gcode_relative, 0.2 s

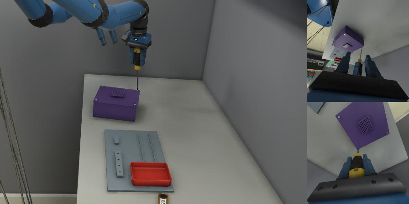R 634 147 212, 13 9 -99, -61 79 -1, 32. L 587 329 247, 11 -59 -80, 99 7 9, 44. Base. Camera -185 -1236 735, 51 76 -40, 85 -51 11

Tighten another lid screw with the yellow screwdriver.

T1 G91 G1 X-0.6 Y2.2 Z-0.2 A2.6 B2.8 C-23.7 S0.0
